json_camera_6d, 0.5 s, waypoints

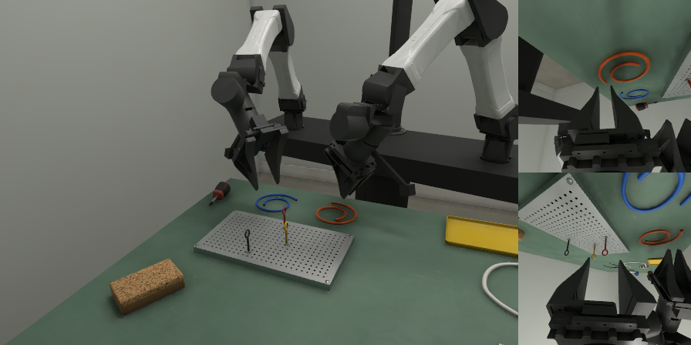R 15 20 815, 41 86 -31, 86 -25 44, 50. L 202 46 865, -34 61 71, -72 31 -61, 20. Camera 1241, -6 -92 -40
{"right": {"position": [0.015, 0.020, 0.815], "rotation": [-0.302, 0.451, 0.840, 0.862, -0.246, 0.443], "gripper": 0.050}, "left": {"position": [0.202, 0.046, 0.865], "rotation": [0.599, 0.726, -0.337, -0.725, 0.312, -0.614], "gripper": 0.020}}

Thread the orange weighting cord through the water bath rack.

{"right": {"position": [0.015, 0.020, 0.815], "rotation": [-0.302, 0.450, 0.840, 0.862, -0.247, 0.442], "gripper": 0.050}, "left": {"position": [0.209, 0.070, 0.883], "rotation": [0.592, 0.734, -0.332, -0.727, 0.308, -0.614], "gripper": 0.020}}
